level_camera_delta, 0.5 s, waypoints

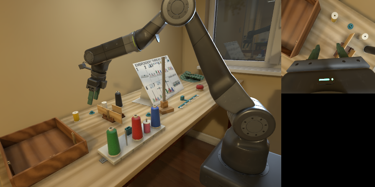R -254 274 747, -35 93 6, 16 0 99, 56. Base. Camera 419, -2 33 94, 100 7 0

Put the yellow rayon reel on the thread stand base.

R370544559501521504500 B500500500
